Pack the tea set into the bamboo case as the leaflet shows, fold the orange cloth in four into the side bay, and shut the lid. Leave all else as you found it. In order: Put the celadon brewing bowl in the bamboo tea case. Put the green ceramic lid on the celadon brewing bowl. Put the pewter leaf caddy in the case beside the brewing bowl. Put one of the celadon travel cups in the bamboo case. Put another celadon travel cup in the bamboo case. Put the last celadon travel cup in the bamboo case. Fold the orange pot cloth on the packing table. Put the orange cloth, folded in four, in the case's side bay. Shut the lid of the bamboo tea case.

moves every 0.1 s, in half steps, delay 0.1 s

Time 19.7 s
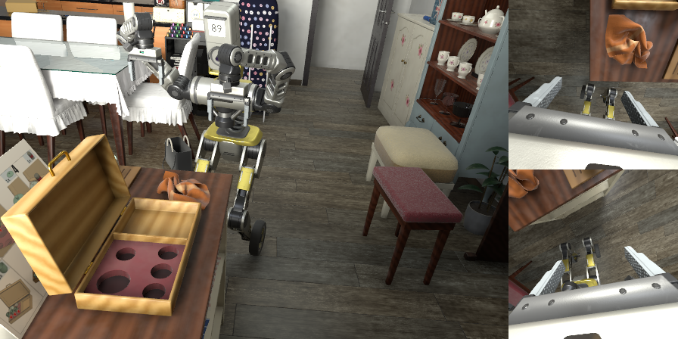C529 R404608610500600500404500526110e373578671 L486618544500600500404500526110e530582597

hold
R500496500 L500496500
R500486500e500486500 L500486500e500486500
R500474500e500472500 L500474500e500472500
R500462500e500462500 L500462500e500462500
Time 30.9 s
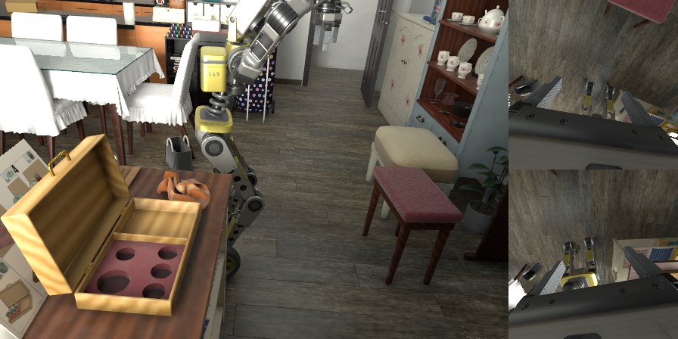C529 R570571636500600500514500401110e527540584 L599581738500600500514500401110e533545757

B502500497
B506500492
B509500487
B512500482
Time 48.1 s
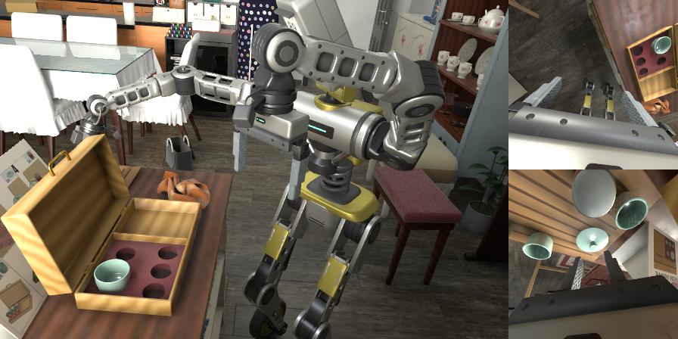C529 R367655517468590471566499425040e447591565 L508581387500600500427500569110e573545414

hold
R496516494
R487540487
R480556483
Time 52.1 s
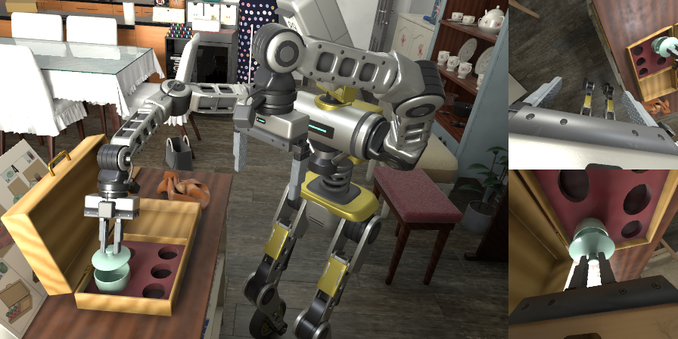C529 R424654418498590457600500495020e449590508 L508581387500600500427500569110e573545414

hold
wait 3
R499500502
hold
hold
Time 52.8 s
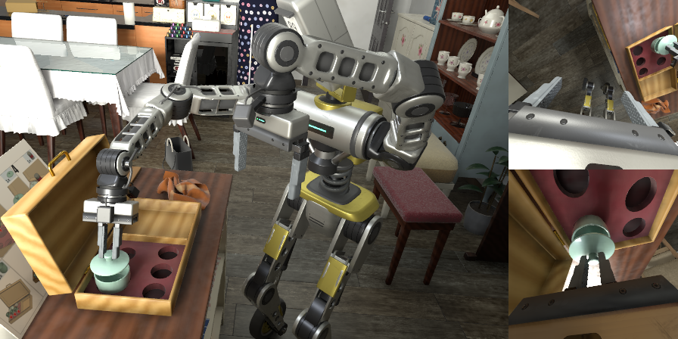C529 R424654417498590456600500495020e449590508 L508581387500600500427500569110e573545413

R500502500
R502516501
R502530501
R502532501
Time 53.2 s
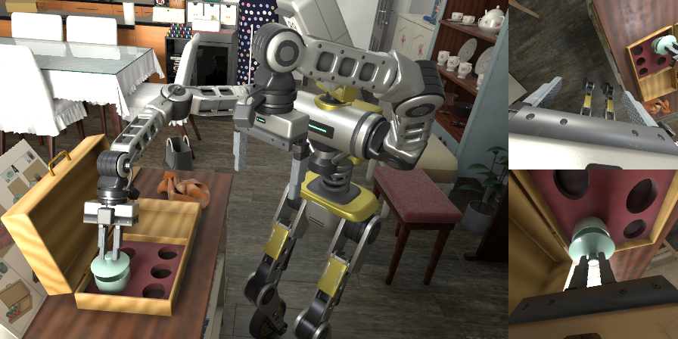C529 R424656418498590456600500495020e449590508 L508581387500600500427500569110e573545413

R500526500500500500510
R500514500
hold
hold
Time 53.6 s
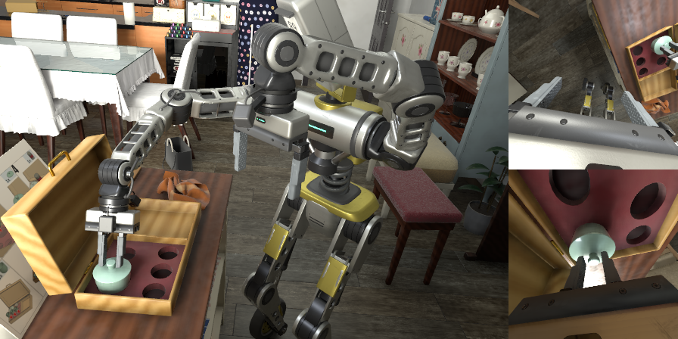C529 R424661418498590456600500495030e449593507 L508581387500600500427500569110e573545413

R502494501
R500464506500502500500
R500436521503506499507
R499444569505520497500
R501472620508536494506e477438610
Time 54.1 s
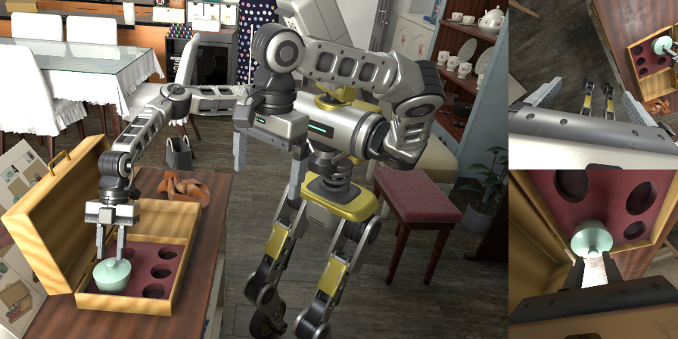C529 R424654419497590457600500493037e448589510 L508581387500600500427500569110e573545413

R502492650511544491500e483446625
R506500657512548489506e492466630
R506504657512548489500e496502635
R505504659511548491506e505522634
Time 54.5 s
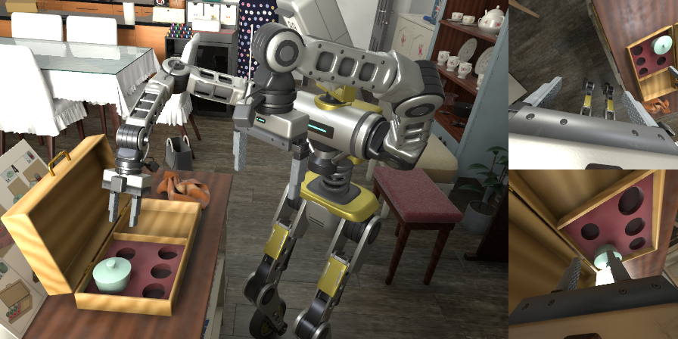C529 R425650452489593466591496459049e444579543 L508581387500600500427500569110e573545413

R503504659513550492500e516538633
R505504659514550490506e528540627
R505502661514550490500
R503502661513548492507
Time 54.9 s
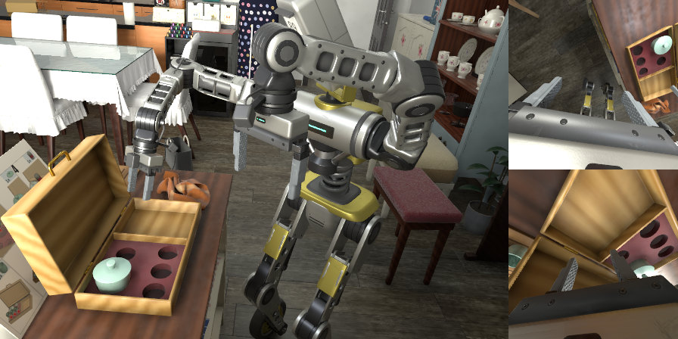C529 R426651482486596477574495433061e448585564 L508581387500600500427500569110e573545413

R493504658514542490500
R476504652514530490500
R439504630516504490500
R403504599518476489500
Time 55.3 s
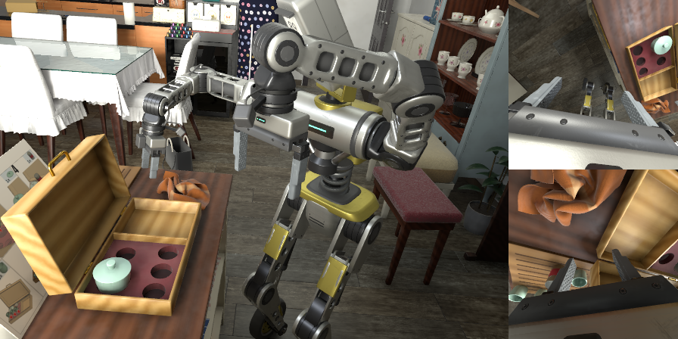C529 R423651518488599490550498413068e462598589 L508581387500600500427500569110e573545413

R382504554516452488500
R372502518511436491503
R380500499509436492500
R394500495506444494500
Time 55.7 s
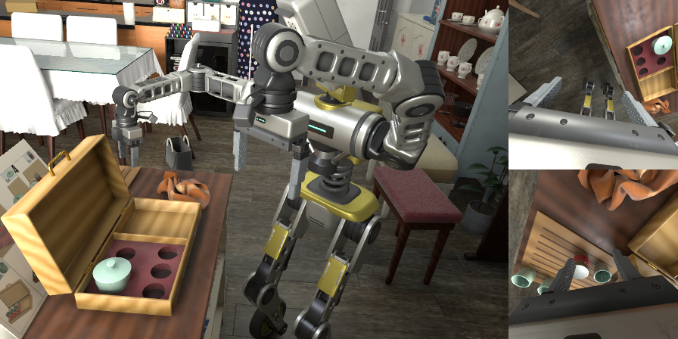C529 R398651528497600497578500437071e452590575 L508581387500600500427500569110e573545414

R428500494503462497500
R468500496502482501500
hold
hold
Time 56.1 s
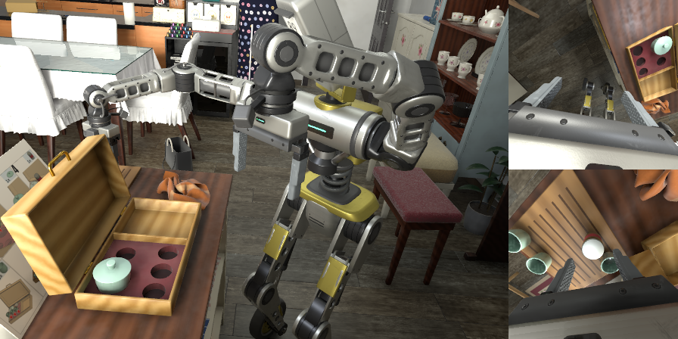C529 R386651527500600500590499456071e447589565 L508581387500600500427500569110e573545414

R499524502
R501546503
R503554505
R503546503
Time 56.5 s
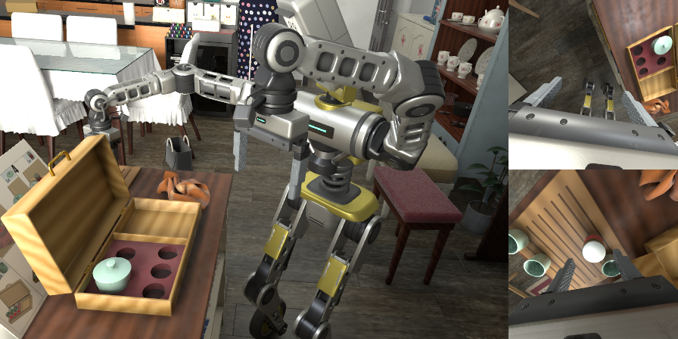C529 R386656527500600500590500456071e447590565 L508581387500600500427500569110e573545413

R501538503
R500528500500500500473
R500516500
hold
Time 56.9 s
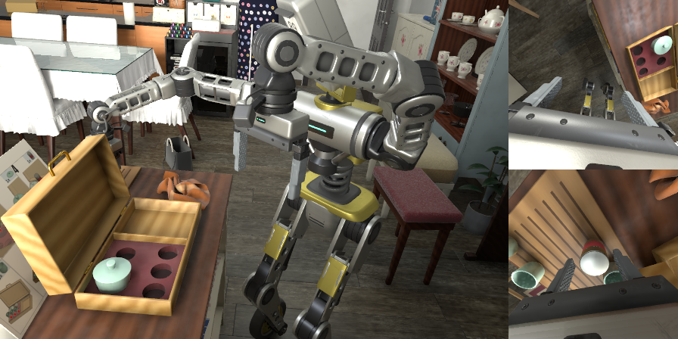C529 R387665528500600500590500456053e447593564 L508581387500600500427500569110e573545414

hold
R500494500
R500462500
R503424499e508472513
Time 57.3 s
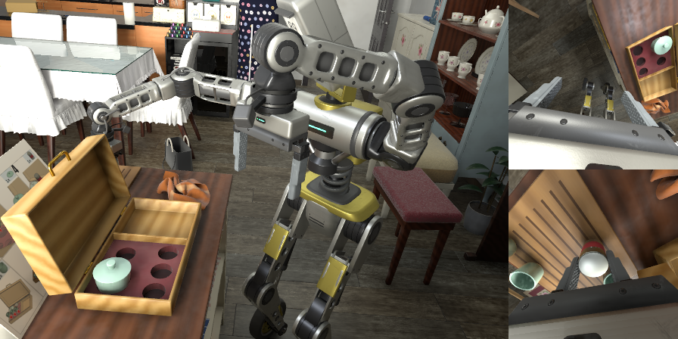C529 R387664528500600500590500456048e447592565 L508581387500600500427500569110e573545414

R511400499
R525400502500498500500
R562432503500496500500
R597466504500492500500
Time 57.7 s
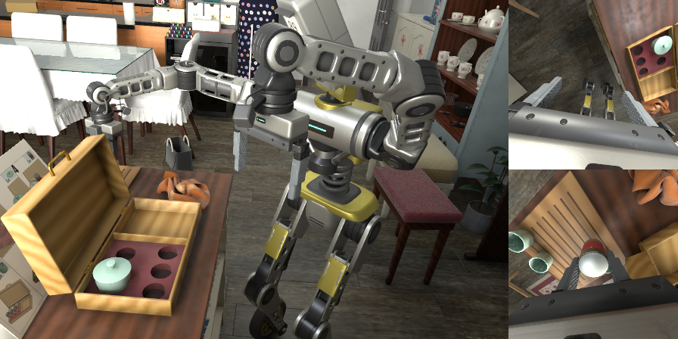C529 R389646528500600500590500456048e449587569 L508581387500600500427500569110e573545413

R623488498501488498500
R638498484501482498500
R624502448501470498500
R594502404499456497500
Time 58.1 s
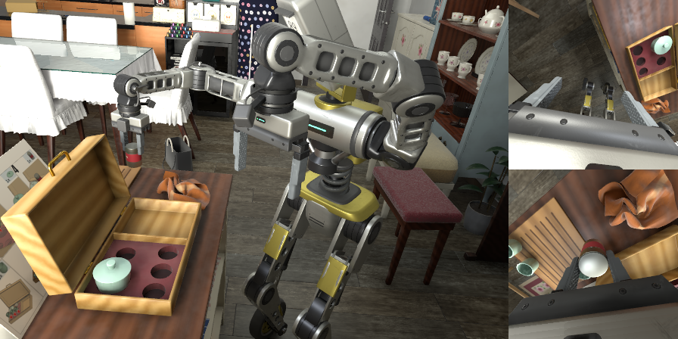C529 R414642527499600500594501465048e458594584 L508581387500600500427500569110e573545413

R557504369501448498500
R525504352501442498500e443436389
R505502348499442497500
R495500347498442499500
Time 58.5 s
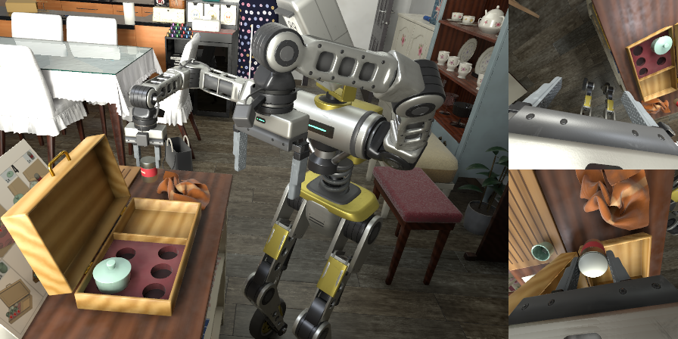C529 R427643502500600501600500500048e450586570 L508581387500600500427500569110e573545413

R494502344498440499500
R494502343498440499500
R494504343498442499500
R494504344497444501500
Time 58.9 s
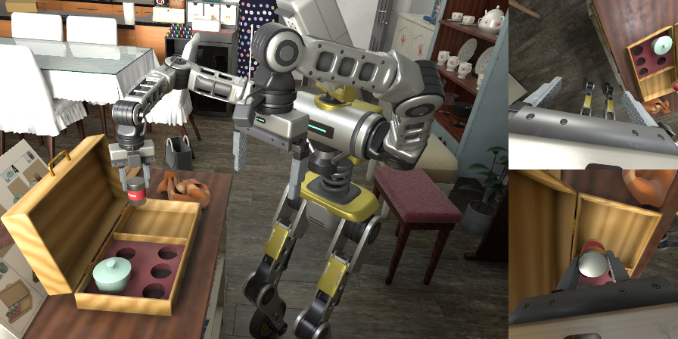C529 R426642470500600501591499542048e444579539 L508581387500600500427500569110e573545414

R495516372497454501500
R498534415497468501500
R498534455498484499500
R499520483498494499500
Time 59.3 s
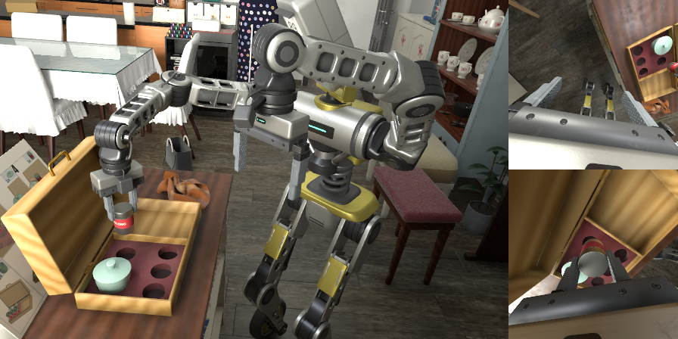C529 R425647443500600500571500570048e449585510 L508581387500600500427500569110e573545414

hold
R500500500
hold
R500514500
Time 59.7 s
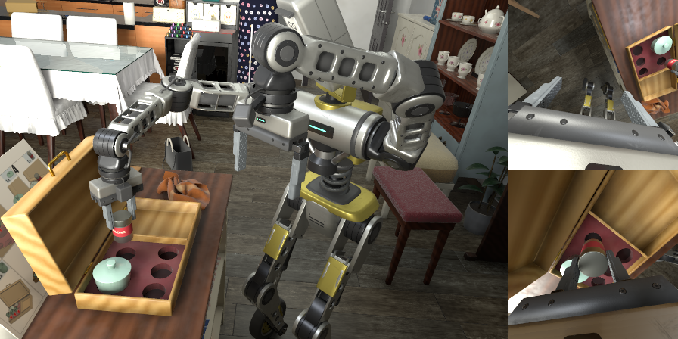C529 R425648442500600500570500571048e449585510 L508581387500600500427500569110e573545414

R500536500
R500550500
R498552499500498500500
R498542499e501514490
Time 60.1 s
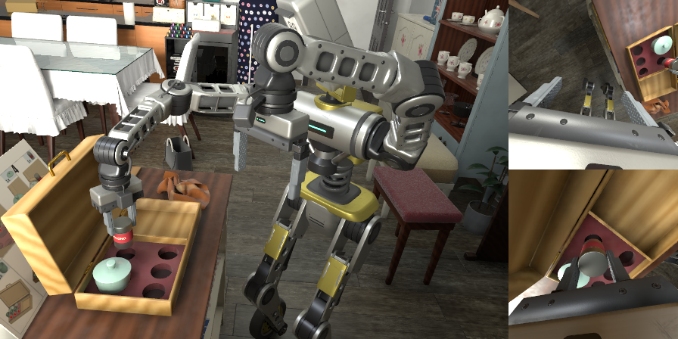C529 R425656442500600500570500571048e448590509 L508581387500600500427500569110e573545414

R500532500
R501522498
R500522500
R500522500
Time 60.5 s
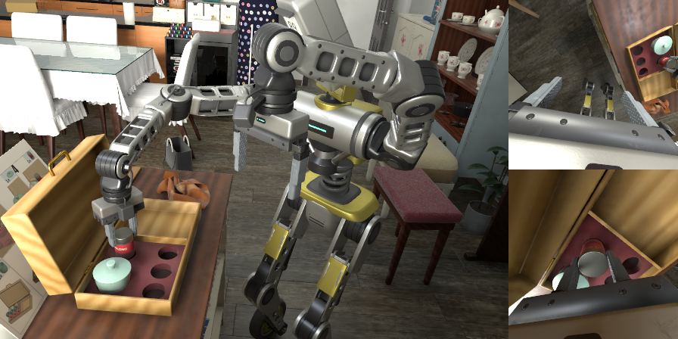C529 R424663442500600500570500572048e449592508 L508581387500600500427500569110e573545413

R500524500500500500513
R500518500
hold
hold
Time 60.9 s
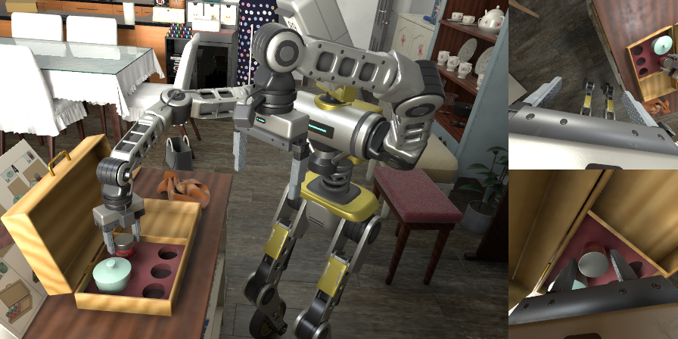C529 R424667442500600500570500572061e449594508 L508581387500600500427500569110e573545413

hold
R500476500
R500442500
R505424523498510499503
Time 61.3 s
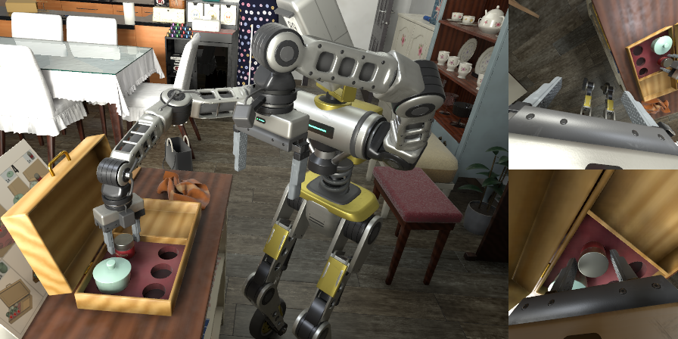C529 R424665442500600500570500572061e449593508 L508581387500600500427500569110e573545413

R513432557494524498505
R520458595489540494500
R525486624485552493500
R525504638483560493500
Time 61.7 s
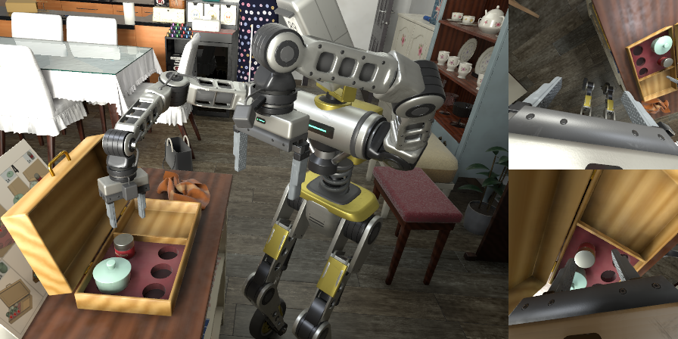C529 R427652453501600495580502559066e444584525 L508581387500600500427500569110e573545413

R519510643483564493504
R499510640483564494500
R476508639482566496500
R449508633483566501500
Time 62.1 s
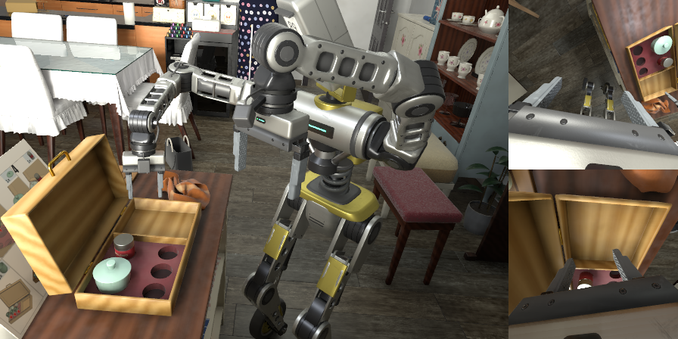C529 R430653483500598481598504518070e446588562 L508581387500600500427500569110e573545413

R424508625484564505500
R406506615484562510500
R395504609484562510500
R389504603484562512500e537522535
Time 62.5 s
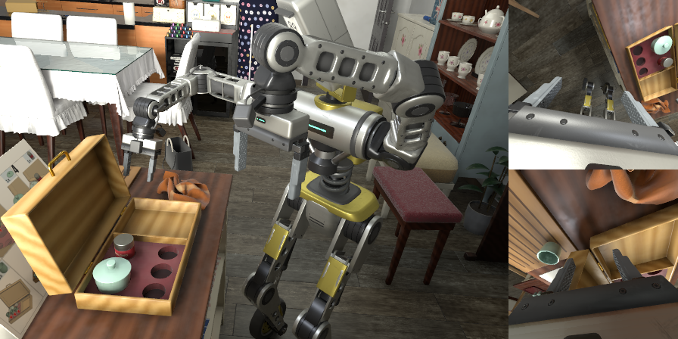C529 R412654512482594471593506464070e463598590 L508581387500600500427500569110e573545413

R386504604486562512500e526520523
R388502605486562512500e515514513
R388502605486562512500e505506504
R388504607486562512500
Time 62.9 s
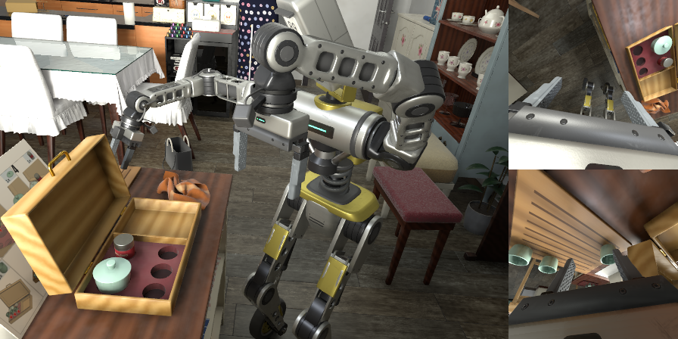C529 R388655535462589473566506425070e466601593 L508581387500600500427500569110e573545413

R388502605487560515500
R397502597487554513500
R409500586488546511500
R437500559494532506500
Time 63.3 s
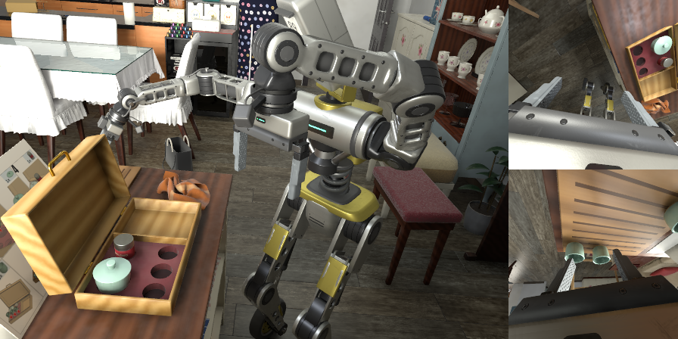C529 R366655557446582484529501404070e462598589 L508581387500600500427500569110e573545413

R471500524499514504500
hold
hold
R501500498
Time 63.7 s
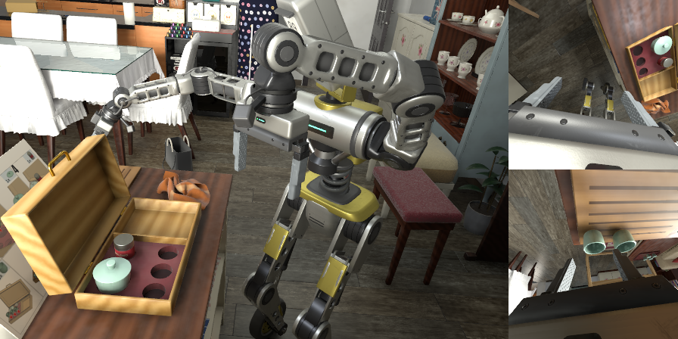C529 R360655563442581488519500402070e460597587 L508581387500600500427500569110e573545413

hold
hold
R501500498
hold
hold
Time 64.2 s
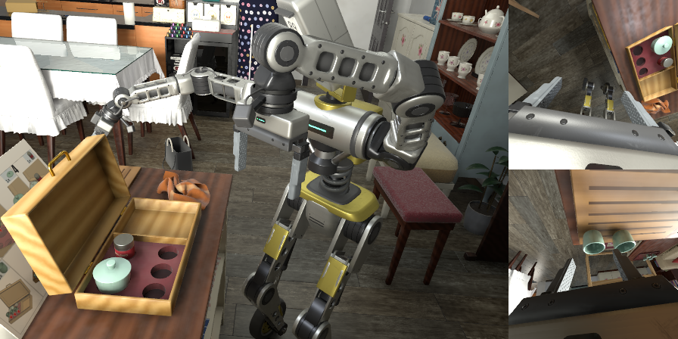C529 R360655562442581488520500402070e460597587 L508581387500600500427500569110e573545413

R498504499
R485524495
R471542493
R465550493
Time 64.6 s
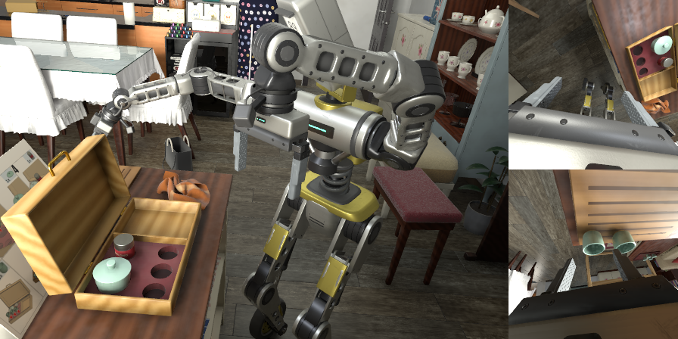C529 R359657562442581488520500402070e459597585 L508581387500600500427500569110e573545413

R466548493
R473538493
R481528494500500500477
R490514497
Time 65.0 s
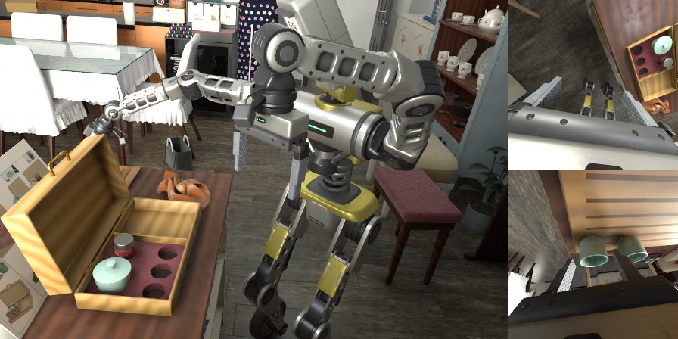C529 R352667560442581488520500402070e451598573 L508581387500600500427500569110e573545413

hold
hold
R500500500
hold
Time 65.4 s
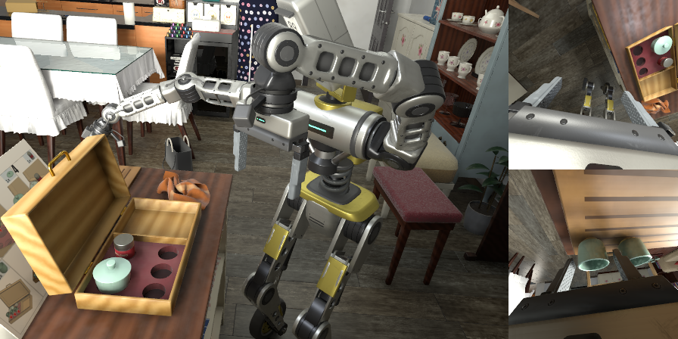C529 R351669560442581488520500402062e450599571 L508581387500600500427500569110e573545413

hold
hold
R500494500
R500462500
R500426500
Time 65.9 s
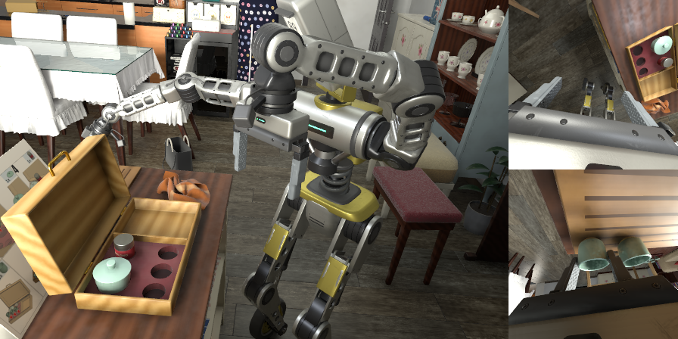C529 R351668560442581488520500402051e450599571 L508581387500600500427500569110e573545413

R508402496500502500500
R519400485
R547432467500504500500
R573468450500506500500
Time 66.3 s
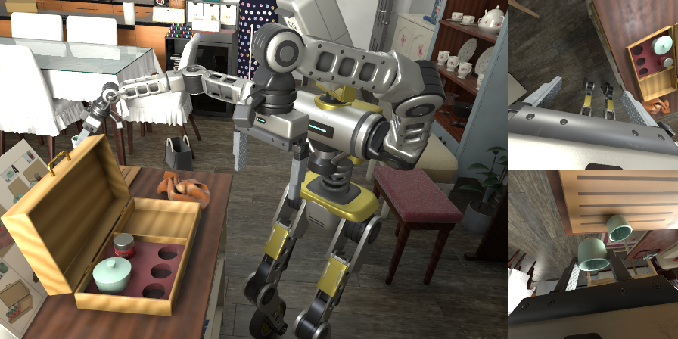C529 R354648558442581489519500402051e454594579 L508581387500600500427500569110e573545413

R590488437500508500500
R604494424500510500500
R618500416500510500500
R623504412499510497500
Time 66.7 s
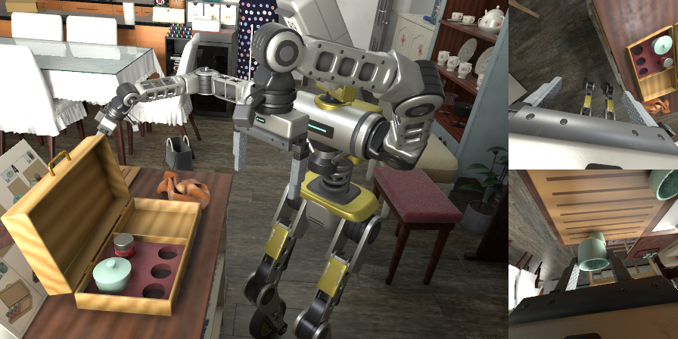C529 R374645543441580493512500401051e463599590 L508581387500600500427500569110e573545413

R623504412499510497500
R624504410501510498500
R623506407501506498500
R617506399
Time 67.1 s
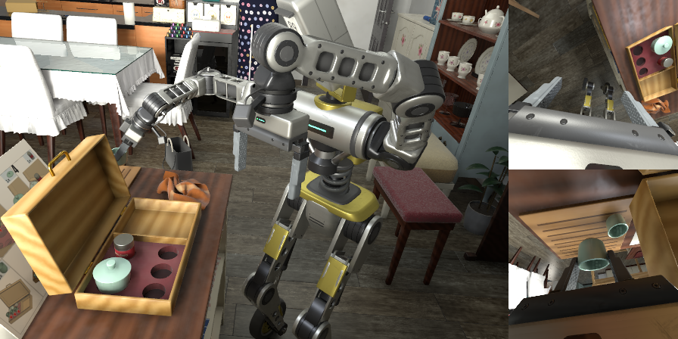C529 R400645525440580497504500400051e465599592 L508581387500600500427500569110e573545413

R609506390501496496500
R596508378501488496500e435458409
R583508367501478498500e435454391
R566504360501470498500e444456375
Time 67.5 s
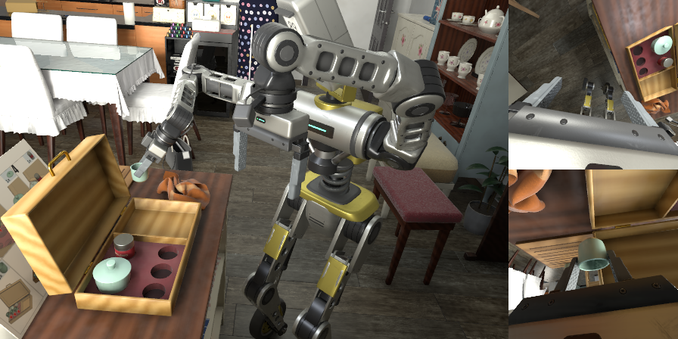C529 R423646497441580493512500401051e450590572 L508581387500600500427500569110e573545413

R558504355501462498500e458462377
R547502349499456497500
R543502348498454499500
R541502347498454499500
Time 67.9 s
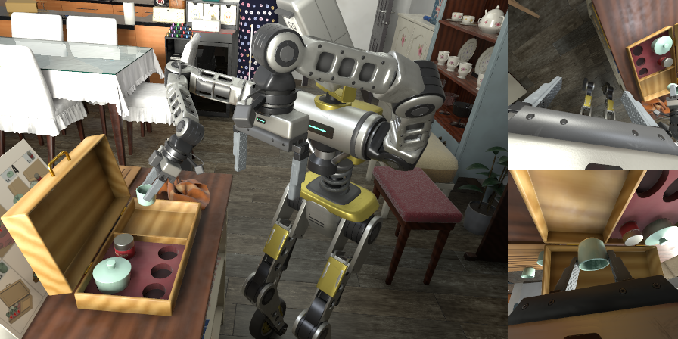C529 R434646465446581476541500409051e443584545 L508581387500600500427500569110e573545414

R541502347500452500500e503488387
R542500345500452500500e510492390
R541500347498452499500e518502392
R541502347498454499500e525510397
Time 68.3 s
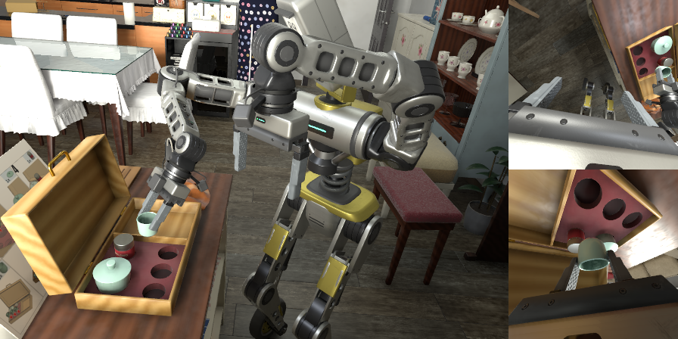C529 R442646436456581461566500425051e444583526 L508581387500600500427500569110e573545414

R537508365498458499500e528518406
R527526404500470500500e524524432
R513534447498484499500
R502524480498492499500
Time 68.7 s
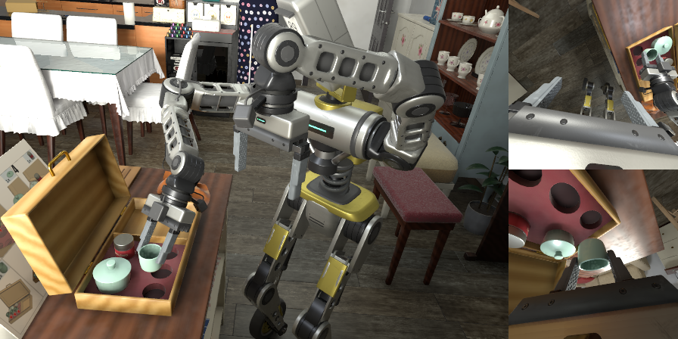C529 R449650411467581452583500444051e450586507 L508581387500600500427500569110e573545413

hold
hold
hold
hold
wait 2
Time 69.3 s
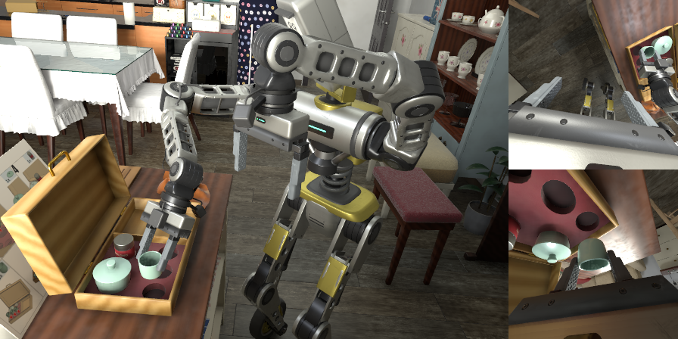C529 R449652410468581450584500446051e450588505 L508581387500600500427500569110e573545414

hold
R499522502
R499546502
R500554500
R500546500
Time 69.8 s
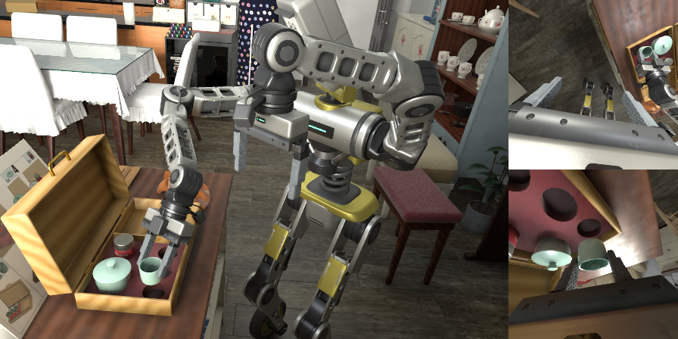C529 R449658410468581450584500446051e450590505 L508581387500600500427500569110e573545414

R502538501
R502530501
R500524500
R499522502
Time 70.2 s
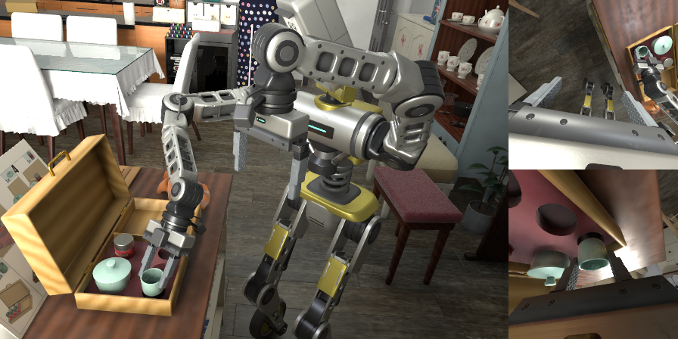C529 R449666410468581450584500446051e451595503 L508581387500600500427500569110e573545414

R500522500
R500522500500500500510e504504495
R500514500e504502495 Le500498500
R500504500
